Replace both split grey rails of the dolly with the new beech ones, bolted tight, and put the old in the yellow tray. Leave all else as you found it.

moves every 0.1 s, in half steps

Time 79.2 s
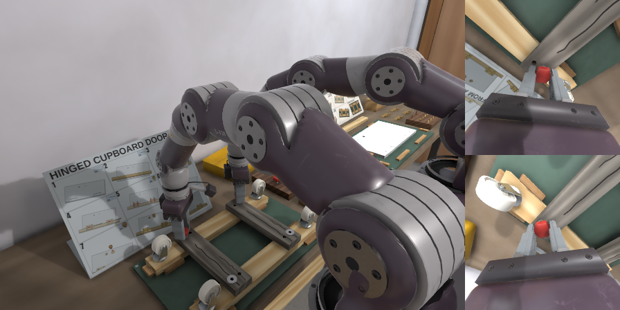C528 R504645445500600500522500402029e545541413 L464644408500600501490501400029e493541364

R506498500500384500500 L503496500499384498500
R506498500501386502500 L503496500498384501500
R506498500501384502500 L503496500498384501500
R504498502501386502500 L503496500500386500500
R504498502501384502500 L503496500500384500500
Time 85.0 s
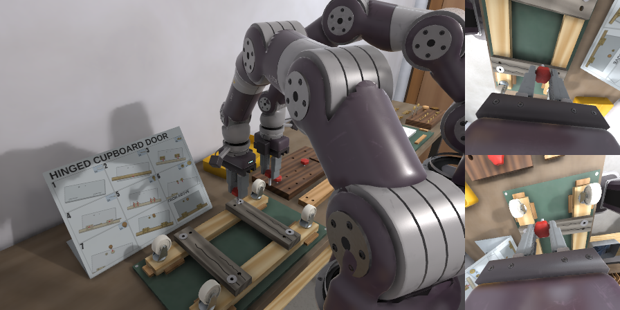C528 R528622445500600500569500427029e562512414 L504621423500600500431500572029e519520372

B504457500
B505448500
B506441500
B506438500
B506435500
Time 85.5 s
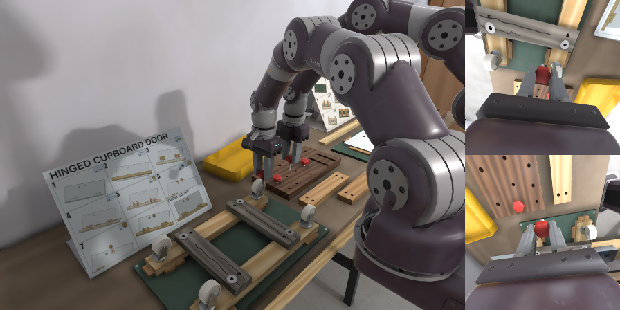C528 R549622469500600500569500427029e580512435 L525622447500600500431500572029e538520394

B505437499
B505440499
B505444500
B505451500
B504461500
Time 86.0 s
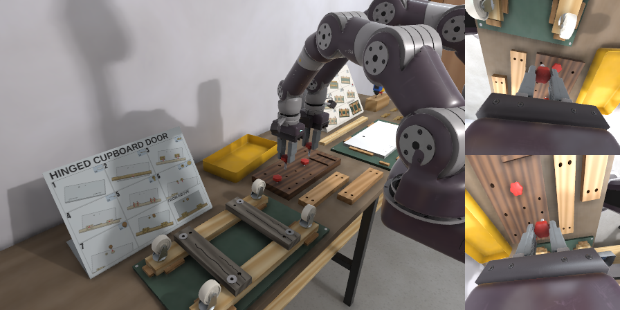C528 R569622492500600500569500427029e601512459 L545622470500600499431500573029e558520417

B503471500
B501483500
hold
hold
hold
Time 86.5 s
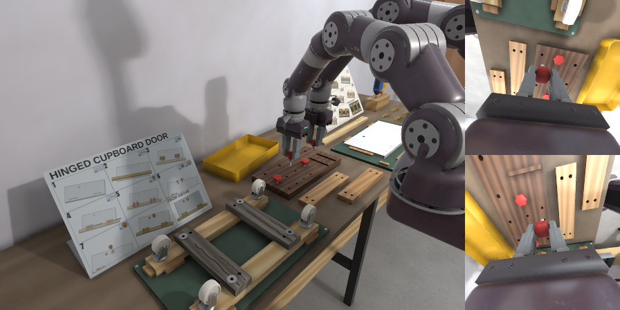C528 R573622495500600500569500427029e606512465 L549621474500600500431500573029e564519423

hold
hold
hold
hold
hold
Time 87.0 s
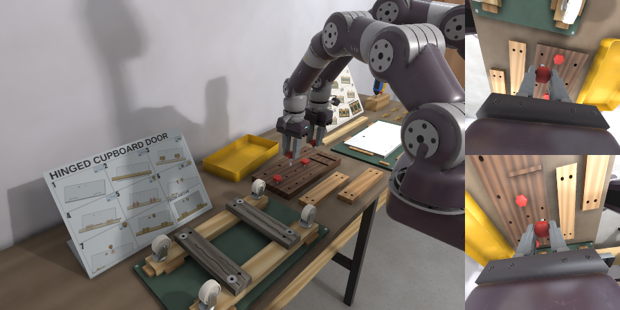C528 R573622496500600500569500427029e607512465 L549621475500600500431500573029e564520423

hold
hold
R502516499 L502516499
R502538499 L503536497
R502556499 L503554497
